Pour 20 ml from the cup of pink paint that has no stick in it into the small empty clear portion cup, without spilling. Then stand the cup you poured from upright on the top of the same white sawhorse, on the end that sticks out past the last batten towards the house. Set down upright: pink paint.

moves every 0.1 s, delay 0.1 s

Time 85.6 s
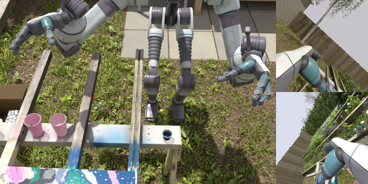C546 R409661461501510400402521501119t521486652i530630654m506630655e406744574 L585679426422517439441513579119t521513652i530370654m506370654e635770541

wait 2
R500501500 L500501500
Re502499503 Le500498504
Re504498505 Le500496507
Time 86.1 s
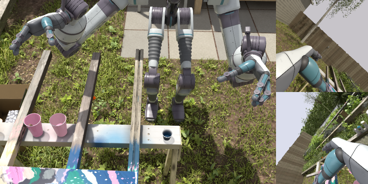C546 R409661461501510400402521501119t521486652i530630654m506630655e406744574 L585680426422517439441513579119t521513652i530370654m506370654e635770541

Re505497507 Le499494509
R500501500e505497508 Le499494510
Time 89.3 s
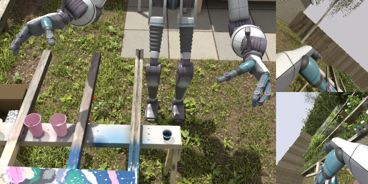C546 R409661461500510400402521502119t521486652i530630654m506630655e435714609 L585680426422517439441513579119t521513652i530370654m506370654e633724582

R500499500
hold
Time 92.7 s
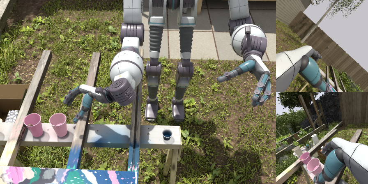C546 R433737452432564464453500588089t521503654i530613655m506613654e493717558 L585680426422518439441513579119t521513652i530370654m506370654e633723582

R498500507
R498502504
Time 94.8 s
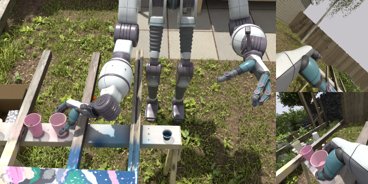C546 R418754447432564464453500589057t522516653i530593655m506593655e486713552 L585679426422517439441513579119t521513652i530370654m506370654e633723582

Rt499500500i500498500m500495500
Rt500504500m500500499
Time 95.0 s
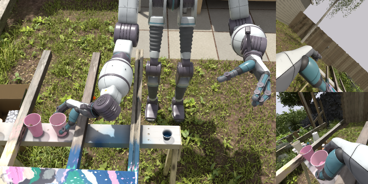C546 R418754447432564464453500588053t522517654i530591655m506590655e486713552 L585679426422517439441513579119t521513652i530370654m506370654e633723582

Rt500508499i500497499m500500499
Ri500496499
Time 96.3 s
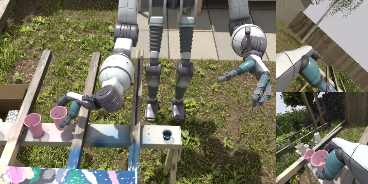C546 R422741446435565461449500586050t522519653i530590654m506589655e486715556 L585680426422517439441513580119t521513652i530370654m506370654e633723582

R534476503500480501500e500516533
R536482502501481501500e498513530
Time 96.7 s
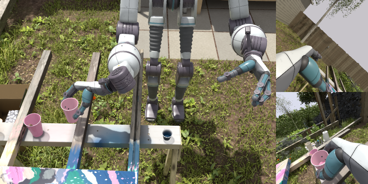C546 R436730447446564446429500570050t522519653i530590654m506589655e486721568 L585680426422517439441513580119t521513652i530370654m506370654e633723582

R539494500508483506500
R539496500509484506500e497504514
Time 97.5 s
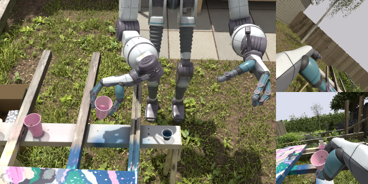C546 R468727447461573443408474529050t522519653i530590654m506589655e486725578 L585679426422517439441513579119t521513652i530370654m506370654e633723582

R543507499513486504500
R543508498514487503500e507500496
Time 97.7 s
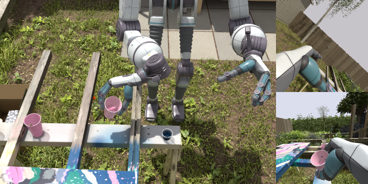C546 R477728447464576446407468518050t522519653i530590654m506589655e487725578 L585679426422517439441513579119t521513652i530370654m506370654e633723582

R543508498514487503500e508499493
R542510498515488503500e509498492
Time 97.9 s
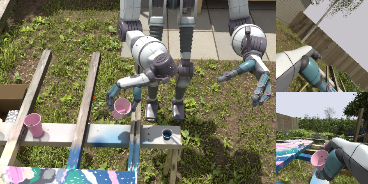C546 R486730447466580451407464506050t522519653i530590654m506589655e489725577 L585679426422517439441513579119t521513652i530370654m506370654e633723582

R542512498515488502500e512498492
R541513498516488501500e514497490
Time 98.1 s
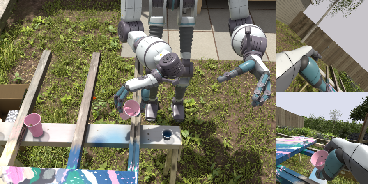C546 R494732447468584456408462494050t522519653i530590654m506589655e491724576 L585680426422518439441513579119t521513652i530370654m506370654e633723582

R539515499516488501500e515497490
R536515498516489501500e514496489
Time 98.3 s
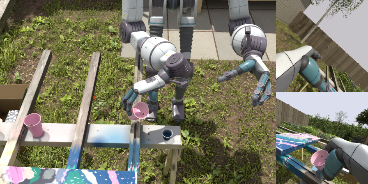C546 R503735447470588463409462482050t522519653i530590654m506589655e493724574 L585680426422518439441513579119t521513652i530370654m506370654e633723582

R534518497516490500500e515495488
R530518497516490500500
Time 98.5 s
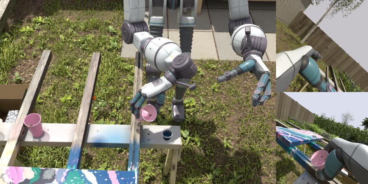C546 R510738447472591471412463471050t522519653i530590654m506589655e496723572 L585679426422517439441513579119t521513652i530370654m506370654e633723582

R525517498515491500500
R518514499512494499500
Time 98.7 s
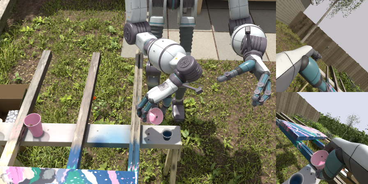C546 R517742447473594479414467461050t522519653i530590654m506589655e499722569 L585679426422517439441513579119t521513652i530370654m506370654e633723582

R510509499508496499500
R505505500504498499500
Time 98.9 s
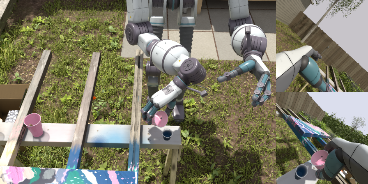C546 R521745447474596487416470454050t522519653i530590654m506589655e502721567 L585680426422518439441513579119t521513652i530370654m506370654e633723582

R502502500
hold
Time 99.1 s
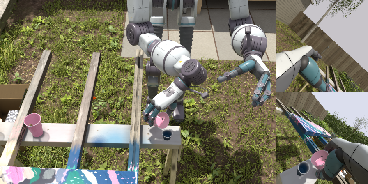C546 R522746447474596490417472452050t522519653i530590654m506589655e502721566 L585680426422518439441513579119t521513652i530370654m506370654e633723582

hold
hold
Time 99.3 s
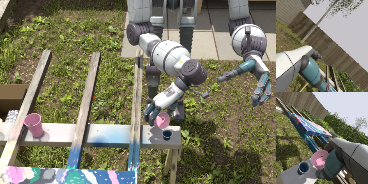C546 R522747447475596490417473452050t522519653i530590654m506589655e503721566 L585679426422518439441513579119t521513652i530370654m506370654e633723582

hold
hold
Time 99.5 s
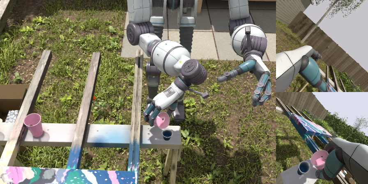C546 R522747447475596490417473452050t522519653i530590654m506589655e503721566 L585679426422517439441513579119t521513652i530370654m506370654e633723582

hold
hold
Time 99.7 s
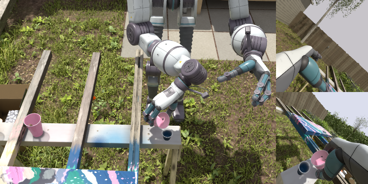C546 R522747447475596490417473452050t522519653i530590654m506589655e503721566 L585679426422517439441513579119t521513652i530370654m506370654e633723582

hold
hold
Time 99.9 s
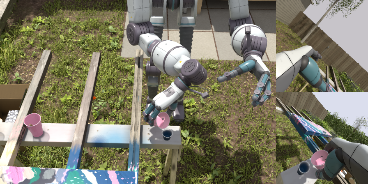C546 R522747447475596489417473452050t522519653i530590654m506589655e503721566 L585679426422517439441513579119t521513652i530370654m506370654e633723582

Rt499508499m500497498
hold
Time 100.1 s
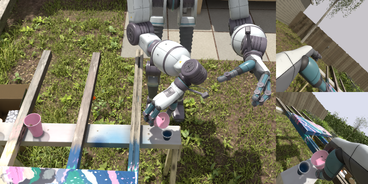C546 R522747447475596489417473452050t522519653i530590654m506589655e503721566 L585679426422517439441513579119t521513652i530370654m506370654e633723582

hold
hold
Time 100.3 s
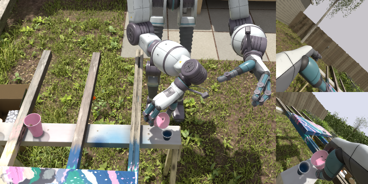C546 R522747447475596489417473452050t521519653i530590654m506589654e503721566 L585679426422517439441513579119t521513652i530370654m506370654e633723582

R507505500505500504500e497495487
R513510500509500508500e497489474
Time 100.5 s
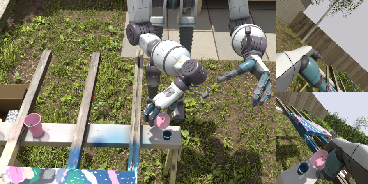C546 R522747447475596489417473452050t521519653i530589654m506589654e503721566 L585679426422517439441513579119t521513652i530370654m506370654e633723582

R514510496512500511500e498484465
R509506494513500511500e500481464
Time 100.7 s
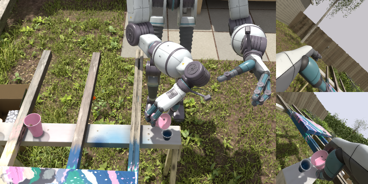C546 R524748448469595495418471450050t521519653i530589654m506589654e502719562 L585679426422518439441513579119t521513652i530370654m506370654e633723582

R505501494513500510500e503482468
R503499496511500508500e502484474
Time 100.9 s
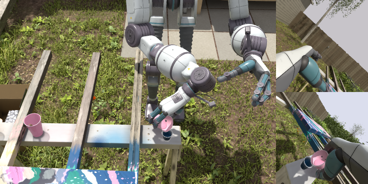C546 R526750447462592503421469447050t521519653i530589654m506589654e502715555 L585680426422518439441513579119t521513652i530370654m506370654e633723582

R503499498508500506500e500488480
R502498499505500504500
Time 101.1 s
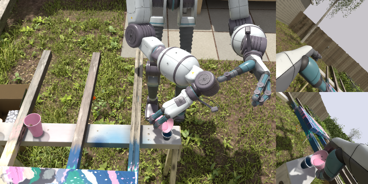C546 R527750446456589510423468445050t521519653i530589654m506589654e503712549 L585680426422518439441513579119t521513652i530370654m506370654e633723582

Re498495492
hold
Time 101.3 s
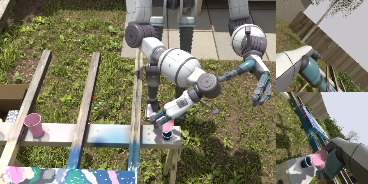C546 R527749446452587513424467444050t521519653i530589654m506589654e502710546 L585680426422518439441513579119t521513652i530370654m506370654e633723582

hold
R500501500
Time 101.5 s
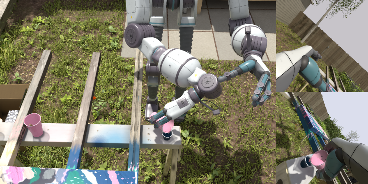C546 R527749446452587514424467444050t521519653i530589654m506589654e502709545 L585679426422517439441513579119t521513652i530370654m506370654e633723582

hold
Rt501508500
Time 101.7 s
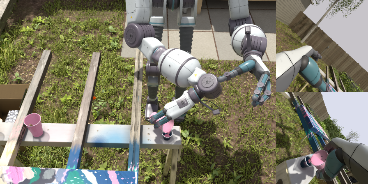C546 R527749446452587514424468444050t521519653i530589654m506589654e502709545 L585680426422518439441513579119t521513652i530370654m506370654e633723582

hold
hold
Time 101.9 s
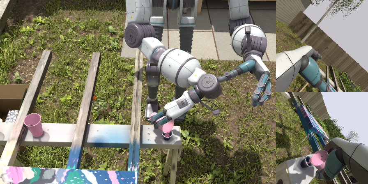C546 R527749446453587514424468444050t521519653i530589654m506589654e502709545 L585680426422518439441513579119t521513652i530370654m506370654e633723582

hold
hold
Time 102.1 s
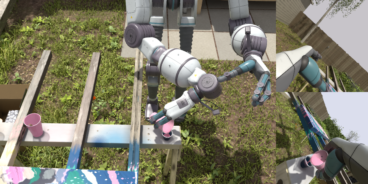C546 R527749446453587514424468444050t522519653i530589654m506589654e502709545 L585679426422517439441513579119t521513652i530370654m506370654e633723582

hold
hold
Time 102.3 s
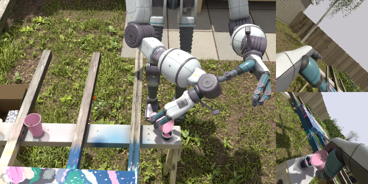C546 R527749446453587514424468444050t522519653i530589654m506589654e502709545 L585679426422517439441513579119t521513652i530370654m506370654e633723582

hold
R498500500501500501500
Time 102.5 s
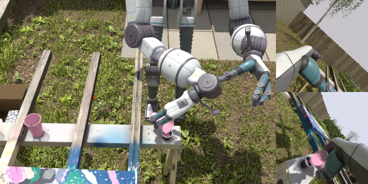C546 R527749446453587514424468444050t522519653i530589654m506589654e502709545 L585679426422517439441513579119t521513652i530370654m506370654e633723582

R497499499
R496499498501500502500
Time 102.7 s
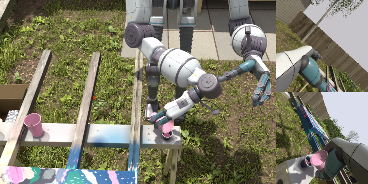C546 R527749446452587514424468443050t522519653i530589654m506589654e502709545 L585679426422517439441513579119t521513652i530370654m506370654e633723582

R497499498501500501500
hold
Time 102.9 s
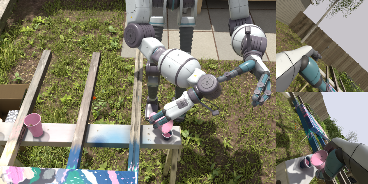C546 R526749446451586515425467443050t522519653i530589654m506589654e502709545 L585679426422517439441513579119t521513652i530370654m506370654e633723582

hold
hold
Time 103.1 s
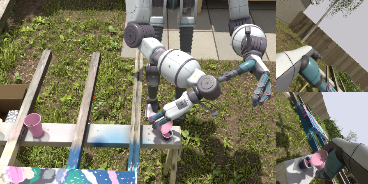C546 R525749446451586515425467443050t522519653i530589654m506589654e502709544 L585679426422518439441513579119t521513652i530370654m506370654e633723582

hold
hold
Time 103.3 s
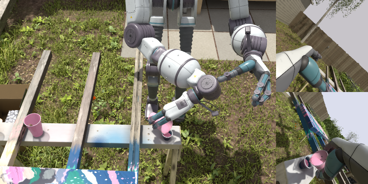C546 R525749446451586515425467443050t522519653i530589654m506589654e502709544 L585679426422517439441513579119t521513652i530370654m506370654e633723582

hold
hold
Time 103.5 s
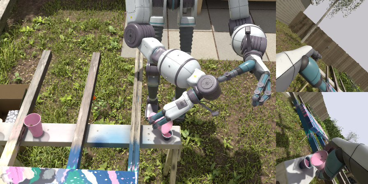C546 R525749446451586515425467443050t522519653i530589654m506589654e502709544 L585679426422517439441513579119t521513652i530370654m506370654e633723582

hold
hold
